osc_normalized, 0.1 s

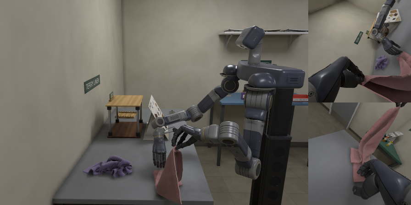R 501 12 843, -1 4 -100, -7 100 4, 39, tips 15 20 124, 21 74 125, 4 74 125, -12 75 122, -28 77 109. L 445 312 1092, 65 -12 -75, -39 79 -47, 0, tips 14 -42 125, 21 -48 125, 4 -54 127, -13 -47 121, -27 -49 109. Base. Camera 532 1223 1508, 1 -97 -24, -100 -1 0

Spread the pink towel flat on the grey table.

[-0.003, 0.039, -0.028, 0.000, 0.000, 0.000, 0.18, 0.000, 0.000, 0.000, 0.000, 0.000, 0.000, 0.000, 0.000, 0.000, 0.000, 0.000, 0.000, 0.000, 0.000, 0.000, 0.000, 0.000, 0.000, 0.000, 0.000, 0.000, 1.00, 0.000, 0.000, 0.000, 0.000, 0.000, 0.000, 0.000, 0.000, 0.000, 0.000, 0.000, 0.000, 0.000, 0.000, 0.000, 0.000, 0.000, 0.000]
